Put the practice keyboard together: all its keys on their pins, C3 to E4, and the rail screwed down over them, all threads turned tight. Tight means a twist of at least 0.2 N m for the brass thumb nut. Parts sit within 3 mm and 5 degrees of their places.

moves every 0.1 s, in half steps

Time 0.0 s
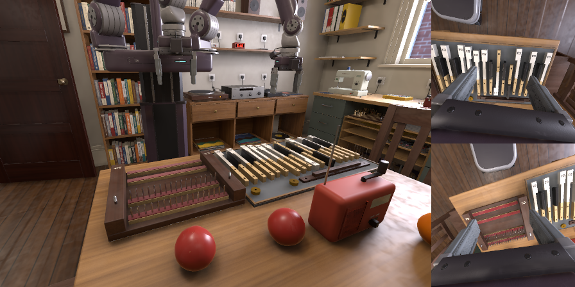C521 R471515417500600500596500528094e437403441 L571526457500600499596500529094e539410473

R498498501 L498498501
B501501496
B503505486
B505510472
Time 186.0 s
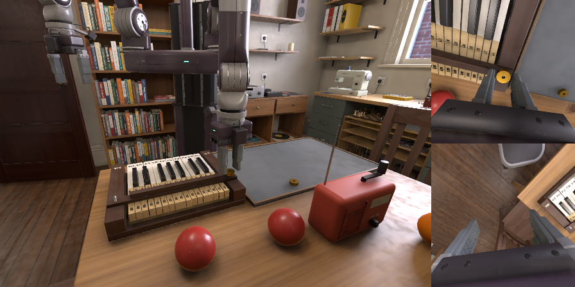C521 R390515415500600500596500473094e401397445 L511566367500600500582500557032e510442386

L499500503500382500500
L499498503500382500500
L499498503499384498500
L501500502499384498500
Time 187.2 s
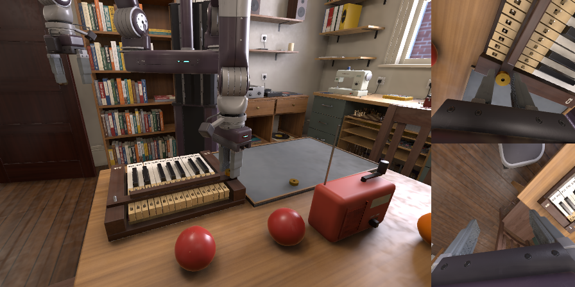C521 R390515415500600500596500473094e401397445 L511568368500600500439500579027e510444386

L499498503500500500495
hold
L499498503500500500495
hold
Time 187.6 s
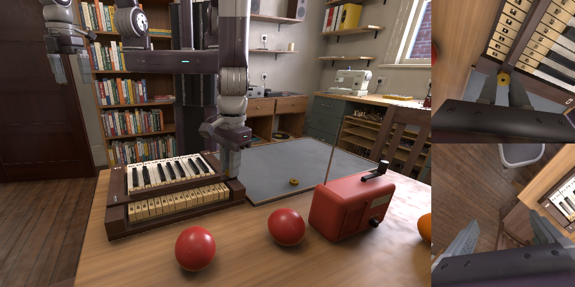C521 R390515415500600500596500473094e401397445 L511569368500600500439500579024e510444386

L499498503500524500500
L499498503500566500500
L499498503500594500500
L499498503501604502500
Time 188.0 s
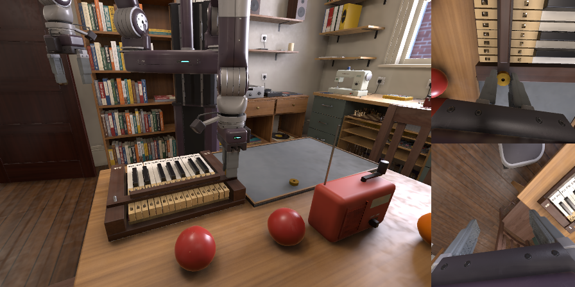C521 R390515415500600500596500473094e401397445 L511569368501600500485500599024e510444385

L499498503501606502500
L499498503501606502500
L499498503500606500500
L499498503500604500500
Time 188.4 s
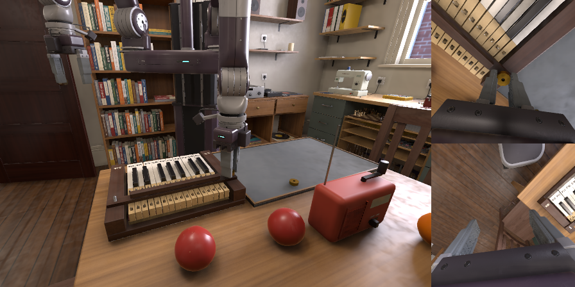C521 R390515415500600500596500473094e401397445 L511569368500600500560500580024e510444385

L499498503500604500500
L499498503502606499500
L499496503502606499500
L499496503502606499500
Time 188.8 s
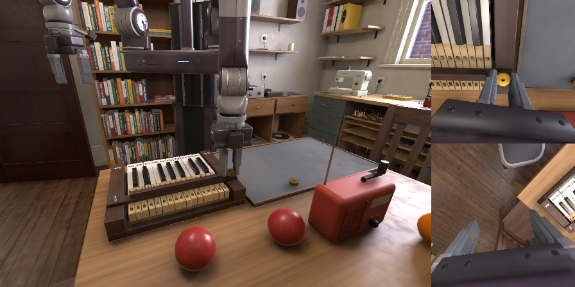C521 R390515415500600500596500473094e401397445 L511569368500600500599500515024e510444385

L499496503502606499500
Re498500496 L499496503501606502500e499502503
L499496503501604502500
L499496503500604500500
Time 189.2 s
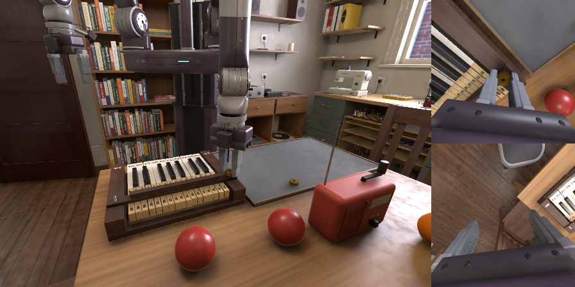C521 R390515415500600500596500473094e401396445 L511569368500600500581500441024e510444385

L499496503500606500500
L499496503500606500500
L499496503500606500500
L499496503500606500500
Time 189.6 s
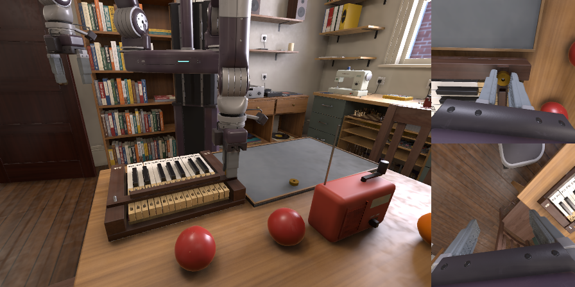C521 R390515415500600500596500473094e401396445 L511569368500600500515500401024e510444385

L499496503500582500500
L499496503500540500500
hold
hold
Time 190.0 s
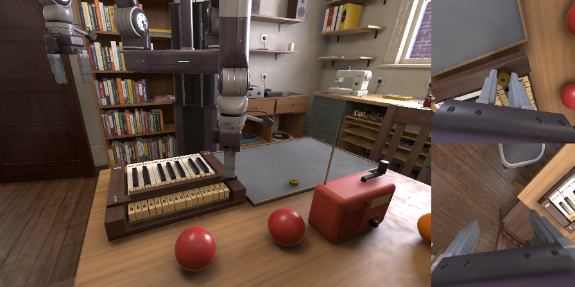C521 R390515415500600500596500473094e401396445 L511569368500600500487500401024e510444385

L499496503500498500510
L499496503500498500508
hold
hold
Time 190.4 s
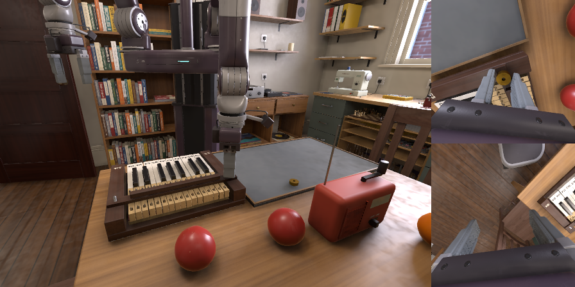C521 R390515415500600500596500473094e401396445 L511568368500600500488500401032e510444385

L500498500500492500500
L500492500500452500500
L500484500500408500500
L499486503500388500500
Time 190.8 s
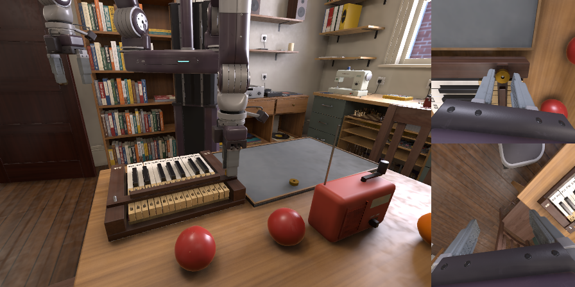C521 R390515415500600500596500473094e401396445 L511566367500600500533500405032e510442385

L500494504500384500500
L499498503500382500500
L501500502500382500500
L501500502500384500500
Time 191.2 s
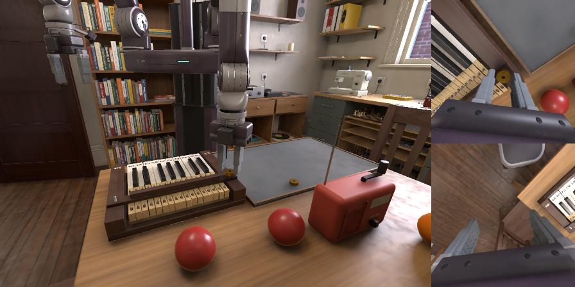C521 R390515415500600500596500473094e401396445 L511567368500600500593500464032e510442385

L501498502500382500500
L498496501500382500500
L499498503500382500500
L501498502499384498500
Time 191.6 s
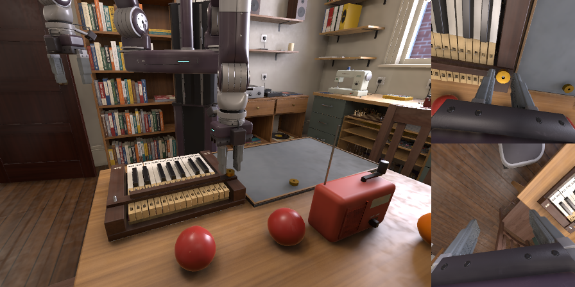C521 R390515415500600500596500473094e401396445 L511566368500600500587500549032e510442385

L501498502499384498500
L500498500500382500500
L498498501498382501500
L499498503498384501500
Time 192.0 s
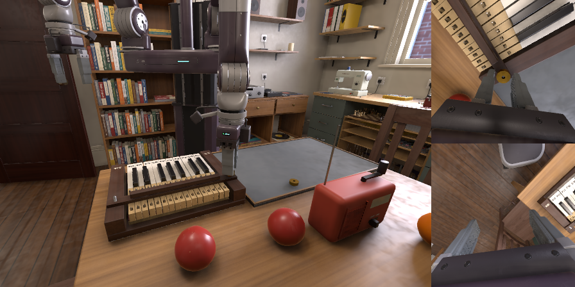C521 R390515415500600500596500473094e401396445 L511566368500600500519500598032e510442386

L499500503500384500500
L501506502499382498500
L501512502499390498500
L500508500500432500500
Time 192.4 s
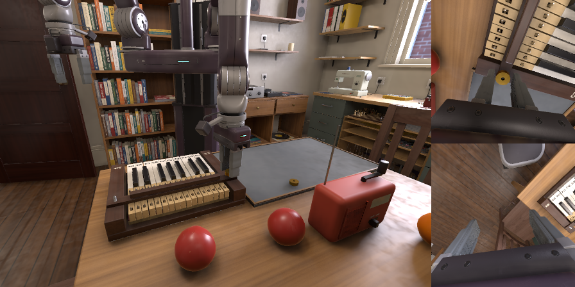C521 R390515415500600500596500473094e401396445 L511568368500600500442500582032e510444386

L500502500500474500500
hold
hold
L499498503498502501495
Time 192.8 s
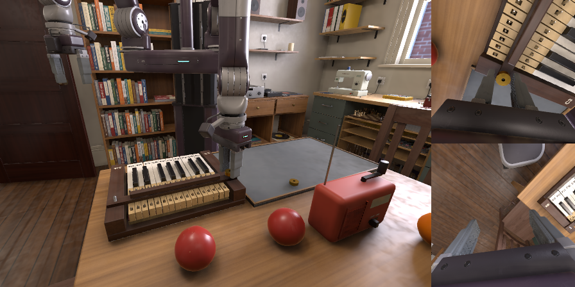C521 R390515415500600500596500473094e401396445 L511568367500600500438500579032e510444385

hold
hold
hold
hold
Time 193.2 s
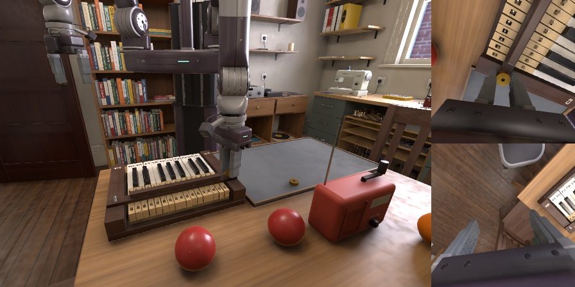C521 R390515415500600500596500473094e401396445 L511568367500600500439500579027e510444386

L501498502500500500495
hold
L499498503500500500495
hold
hold
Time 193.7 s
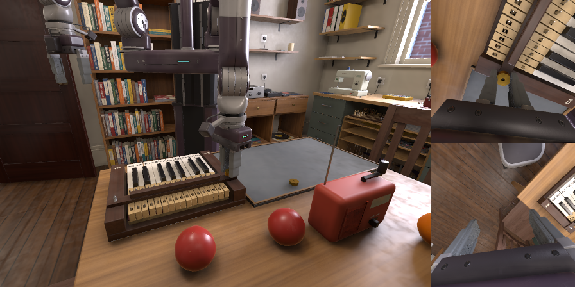C521 R390515415500600500596500473094e401396445 L511568367500600500439500579024e510444386

L499498503500508500500
L501498502500544500500
L501498502500582500500
L501498502500602500500
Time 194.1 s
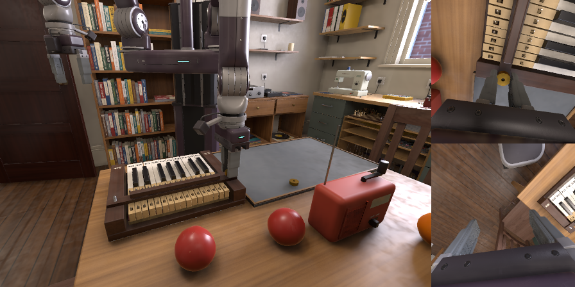C521 R390515415500600500596500473094e401396445 L511568368500600500466500594024e510444386

L501498502500606500500
L501498502500606500500
L501498502500604500500
L501498502500606500500
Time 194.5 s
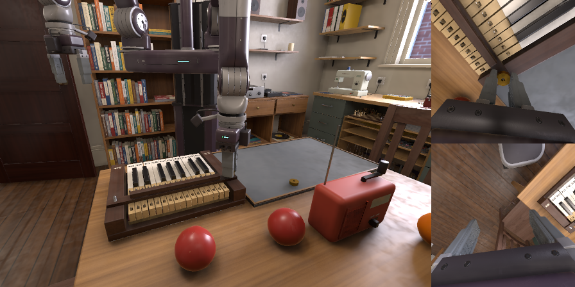C521 R390515415500600500596500473094e401396445 L511569368500600500534500594024e510444385

L501498502500606500500
L501498502502606499500
L500498500502606499500
L500498500500606500500
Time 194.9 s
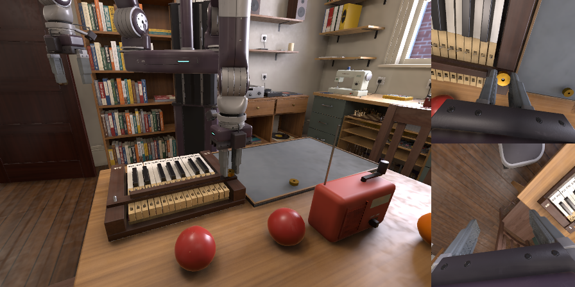C521 R390515415500600500596500473094e401396445 L511569368500600500594500534024e510444385

L500498500500606500500
L500498500500606500500
L498498501500604500500
L498498501500604500500
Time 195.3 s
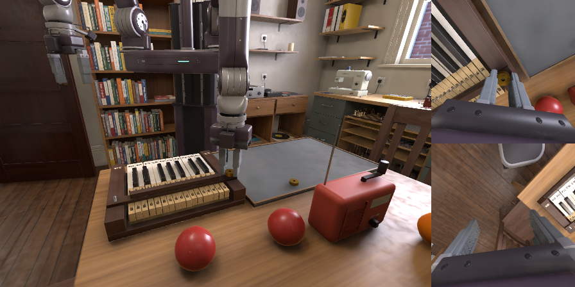C521 R390515415500600500596500473094e401396445 L511569368500600500590500457024e510444385

L498496501500606500500
L498496501500606500500
L498496501501606502500
L498496501503606501500
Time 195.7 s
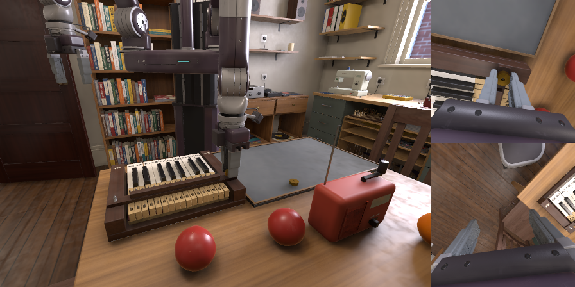C521 R390515415500600500596500473094e401396445 L511569368500600500533500406024e510444384

L498496501500598500500
L498496501500562500500
hold
hold
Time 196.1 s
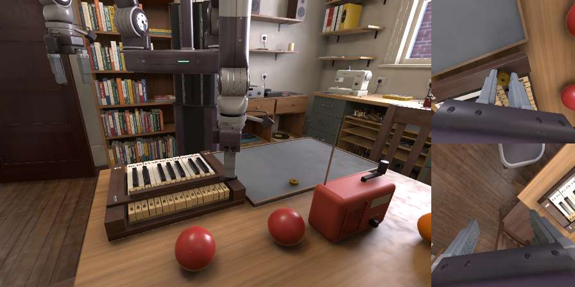C521 R390515415500600500596500473094e401396445 L511569368500600500487500401024e510444384

hold
L498496501500500500510
L498496501500500500508
L499498503
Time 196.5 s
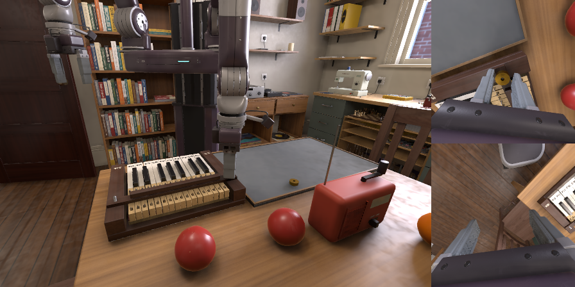C521 R390515415500600500596500473094e401396445 L511568367500600500486500401033e510444384

hold
L500494504498472501500
L499486503498426501500
L501486502500394500500
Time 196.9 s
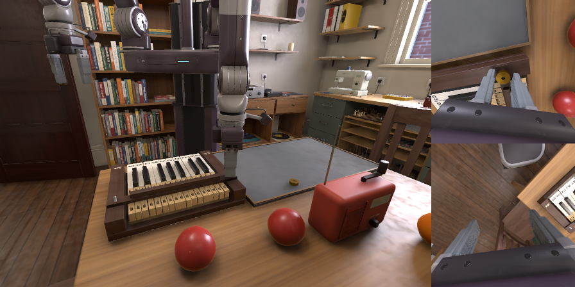C521 R390515415500600500596500473094e401396445 L511568368500600500501500400032e510442384

L501492502500384500500
L499498503500384500500
L499498503500384500500
L501498502500382500500
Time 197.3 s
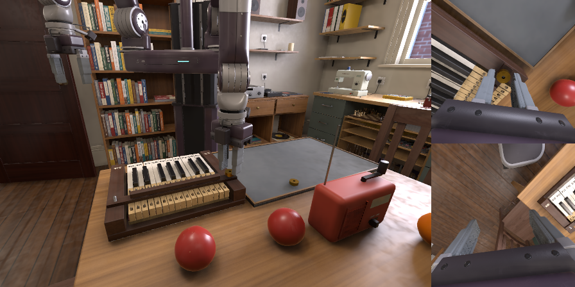C521 R390515415500600500596500473094e401396445 L511566368500600500583500444032e510442384

L501498502500382500500
L499498503500382500500
L498498501500384500500
L498498501499384498500
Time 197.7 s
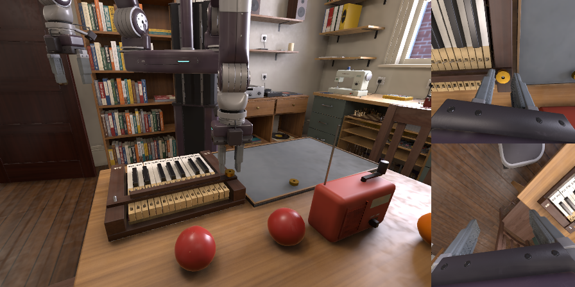C521 R390515415500600500596500473094e401396445 L511566368500600500596500527032e510442384

L501500502499382498500
L501498502500382500500
L501498502500382500500
L499498503500382500500
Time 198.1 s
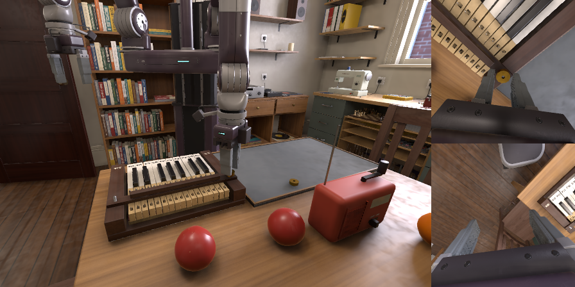C521 R390515415500600500596500473094e401396445 L511566368500600500540499591032e510442385

L499498503497384499500
L499502503497384499500
L499510503500382500500
L499512503500408500500
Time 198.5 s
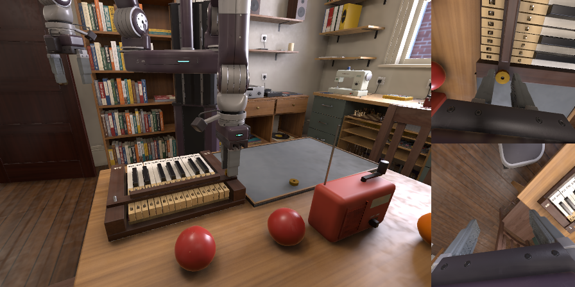C521 R390515415500600500596500473094e401396445 L511568368500600500456500590032e510443385

L501506502500456500500
hold
hold
hold
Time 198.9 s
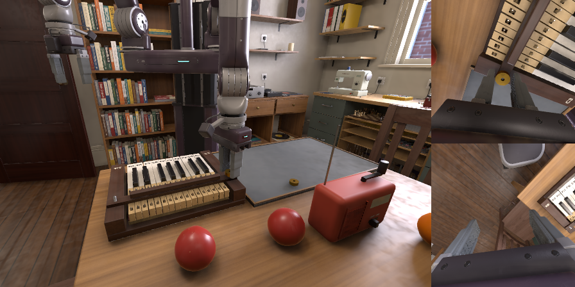C521 R390515415500600500596500473094e401396445 L511569368500600500439500580032e510444385

L499498503499500498495
hold
L500498500500500500495
hold
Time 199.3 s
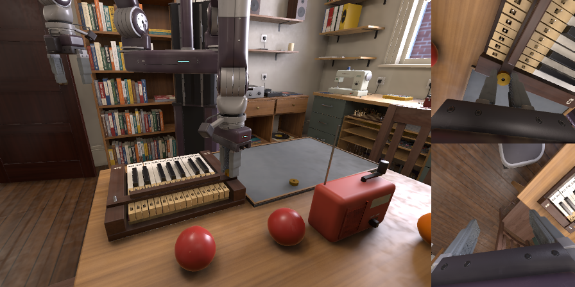C521 R390515415500600500596500473094e401396445 L511569368501600500439500579024e510444385

L499498503500500500495
hold
L499498503500524500500
L499498503500566500500
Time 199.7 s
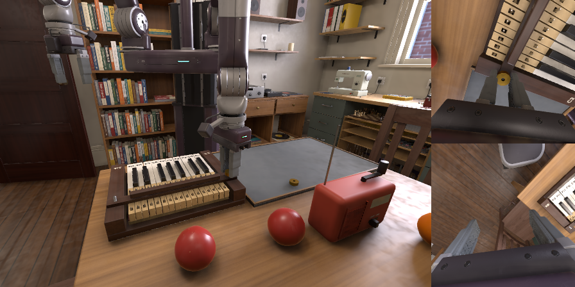C521 R390515415500600500596500473094e401396445 L511569368501600500445500583024e510444385

L499498503501594502500
L499498503501604502500
L499498503501604502500
L499498503500604500500
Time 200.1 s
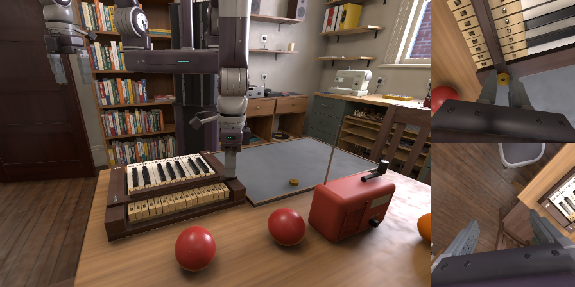C521 R390515415500600500596500473094e401396445 L511569368500600500505500600024e510444384

L499498503500606500500
Re498500496 L499498503501606502500e500502504
L499498503503606501500
L499498503500606500500
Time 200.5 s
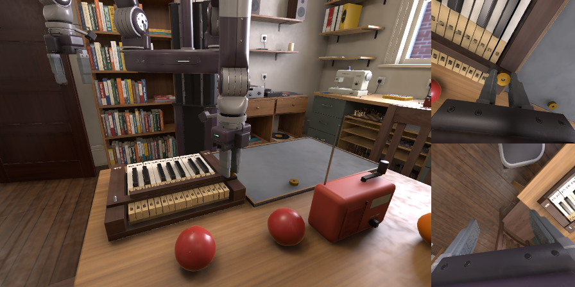C521 R390515415500600500596500473094e401396445 L511569368500600500580500560024e510444385

L499498503500606500500
L499498503500604500500
L499498503500604500500
L499498503502606499500
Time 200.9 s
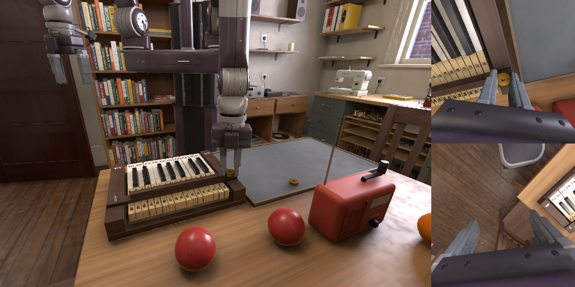C521 R390515415500600500596500473094e401396445 L511569368500600500600500496024e510444385

L499498503502606499500
L499498503500606500500
L499498503500606500500
L499498503501606502500
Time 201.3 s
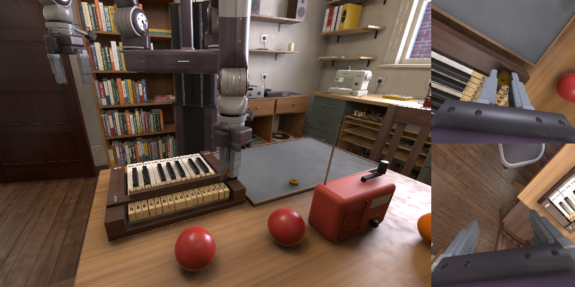C521 R390515415500600500596500473094e401396445 L511569368500600500560499420024e510444384

L499498503501604502500
L499498503500604500500
L499498503500582500500
L499498503500540500500
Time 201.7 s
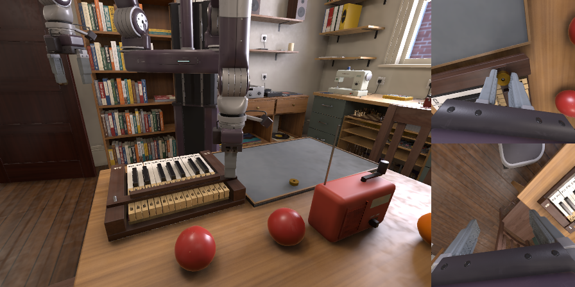C521 R390515415500600500596500473094e401396445 L511569368500600500498500400024e510444384

L499498503500510500500
hold
hold
L499498503500500500510
L499498503500500500508
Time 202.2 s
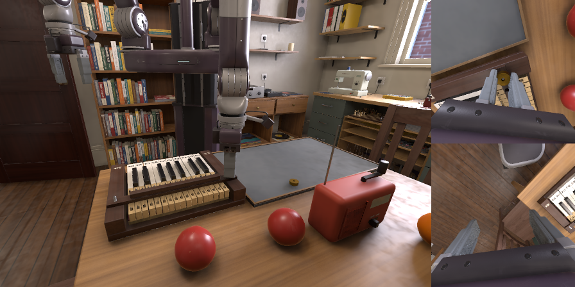C521 R390515415500600500596500473094e401396445 L511569368500600500488500401024e510444384

hold
hold
L501494502500476500500
L501486502500436500500
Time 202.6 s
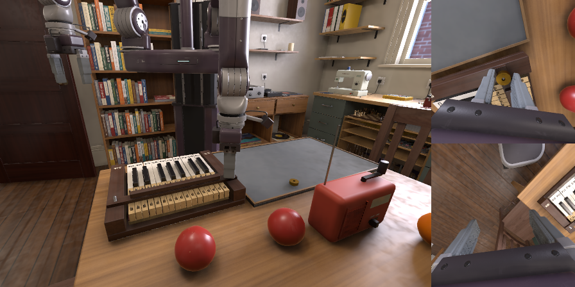C521 R390515415500600500596500473094e401396445 L511568368500600500494500400032e510444384

L499484503500406500500
L498490501499396498500
L500498500499394498500
L500500500500394500500
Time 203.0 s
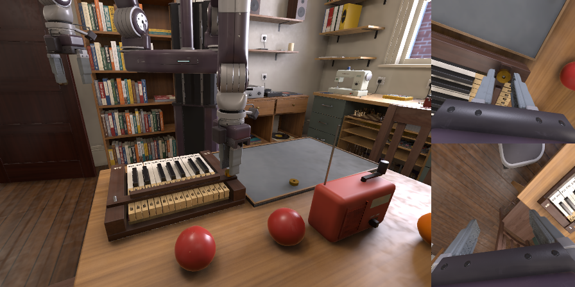C521 R390515415500600500596500473094e401396445 L511567368501600500563499422032e510442384

L501498502500394500500
L501498502500394500500
L500498500500394500500
L498498501500394500500
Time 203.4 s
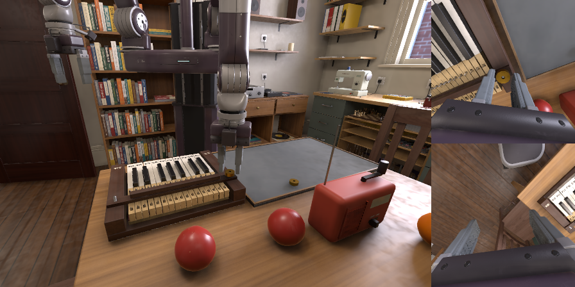C521 R390515415500600500596500473094e401396445 L511567368500600500599500490032e510442385

L499498503499396498500
L501498502497394499500
L501498502498394501500
L499500503500394500500
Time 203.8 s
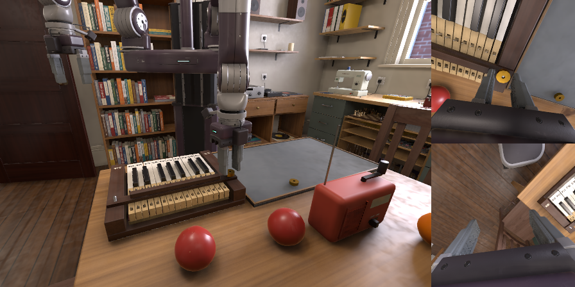C521 R390515415500600500596500473094e401396445 L511567368500600500578500563032e510442385

L499504503500396500500
L500510500500394500500
L500510500500418500500
L501504502499460498500
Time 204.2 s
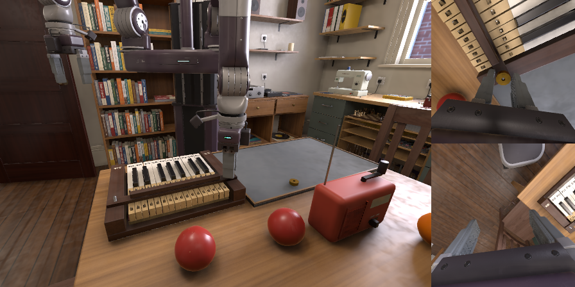C521 R390515415500600500596500473094e401396445 L511569368500600501517499599032e510444385

L501500502497490499500
hold
L499498503
hold
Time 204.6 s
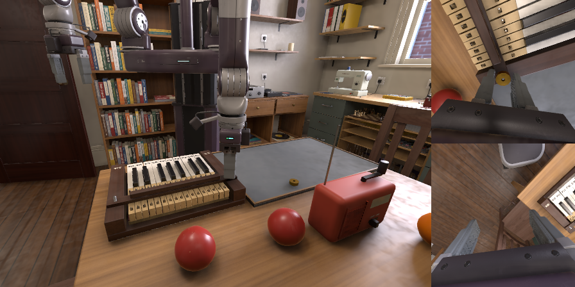C521 R390515415500600500596500473094e401396445 L511569368500600500512500599032e510444385

L498498501500500500495
hold
L501498502500500500495
hold
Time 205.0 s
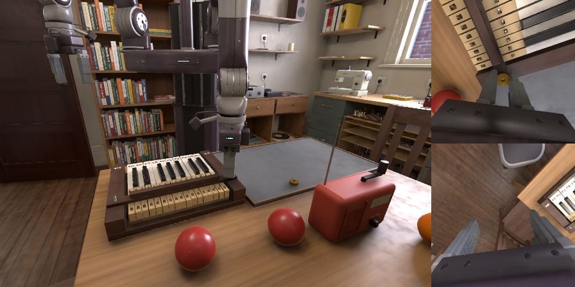C521 R390515415500600500596500473094e401396445 L510569368500600500512500599024e510444385

L501498502500500500495
hold
L501498502500526500500
L501498502500568500500
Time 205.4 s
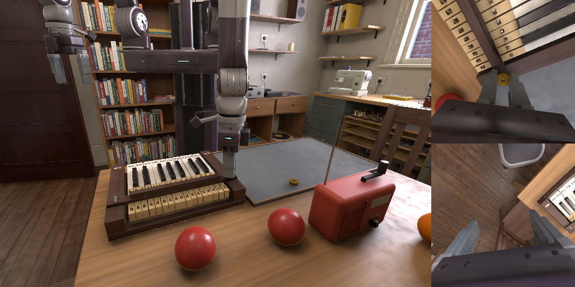C521 R390515415500600500596500473094e401396445 L510569368500600500526500597024e510444385

L501498502500598500500
L500498500500608500500
L500498500501608502500
L500498500501608502500
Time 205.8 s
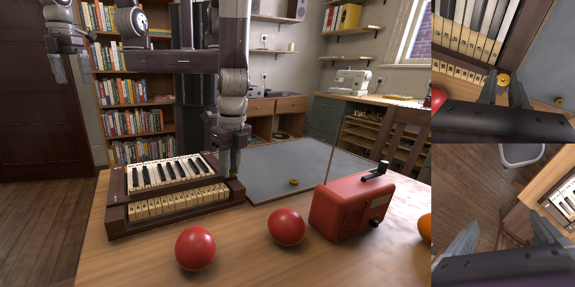C521 R390515415500600500596500473094e401396445 L511569368500600500587500549024e510444384

L500498500500610500500
L500498500500610500500
L500498500500610500500
L500498500500610500500
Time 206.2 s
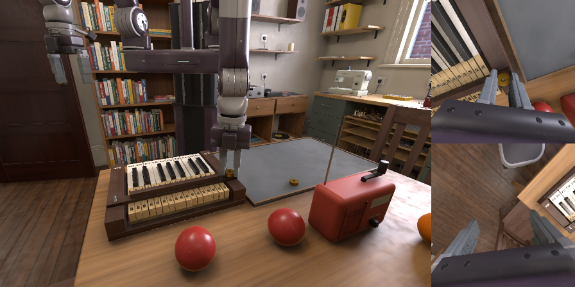C521 R390515415500600500596500473094e401396445 L511569368500600500596500471024e510444384

L500498500500610500500
L498498501500612500500
L499498503500588500495
L501498502500544500500
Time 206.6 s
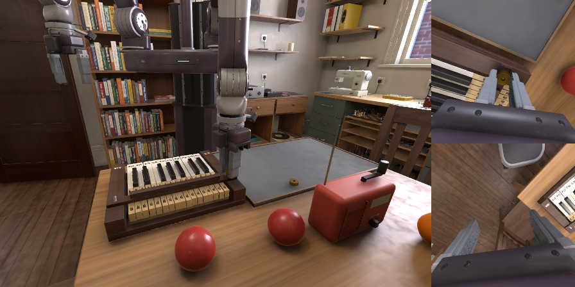C521 R390515415500600500596500473094e401396445 L511569367501600500556500417025e510444384

L501498502500512500495
hold
L501498502500498500505
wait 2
L501498502500498500510
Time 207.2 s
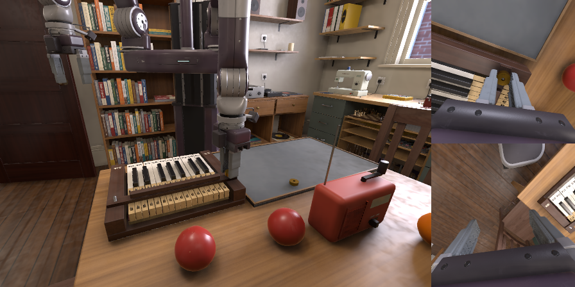C521 R390515415500600500596500473094e401396445 L511569367501600500554500416025e510444384

L501498502500498500505
hold
hold
L501494502500498500500
